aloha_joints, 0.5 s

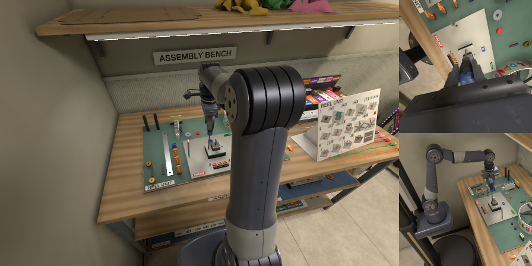R joints 4 28 74 0 78 -89, 526 -33 227, 0 -1 -100, 100 -8 0, 31. Torso joints 519. Base. Camera 20 134 688, 70 -18 -70, -25 -97 0
[0.070, 0.486, 1.294, -0.005, 1.359, -1.561, 0.28, 0.519, 0.000, 0.000, 0.000]

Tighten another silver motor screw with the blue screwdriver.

[0.067, 0.499, 1.288, -0.012, 1.355, -1.095, 0.20, 0.519, 0.000, 0.000, 0.000]
